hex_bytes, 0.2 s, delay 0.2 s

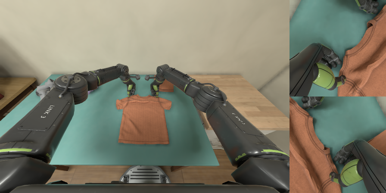R 81 546 504, 12 91 -39, -39 41 83, 29, tips 15 25 124, 21 69 126, 4 68 125, -13 69 122, -28 71 109. L -108 546 510, -13 91 -40, -38 -42 -83, 29, tips 15 -25 125, 21 -69 125, 4 -69 126, -12 -69 121, -28 -71 109. Base. Head 0 48. Camera 1370, 0 74 67, 100 0 0

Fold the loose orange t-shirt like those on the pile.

7BE8787AE7C38027FCB318008008008008008008008008008008008008008008007CD78A7B6850803814B35800800800800800800800800800800800800800800800800800800800800
